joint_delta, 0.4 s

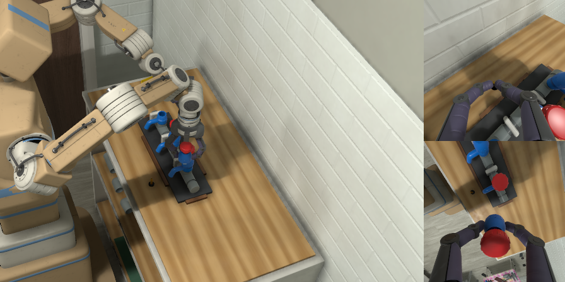R joints 143 12 -145 88 -50 50 -173, 452 -242 229, 0 0 -100, 89 -46 0, 31, tips 0 -23 145, 0 24 146. L joints 108 1 -113 72 -39 -5 -141, 585 -33 155, 53 -41 -74, -61 -79 0, 1, tips 0 9 145, 0 -9 146. Torso joints 392. Base. Camera -41 -1224 1512, 34 58 -74, 91 -41 10

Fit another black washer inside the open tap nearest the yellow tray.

R500500500500500500500485t500537479i500448465 L558650522789454403582499t500493497i500512495 B500500500
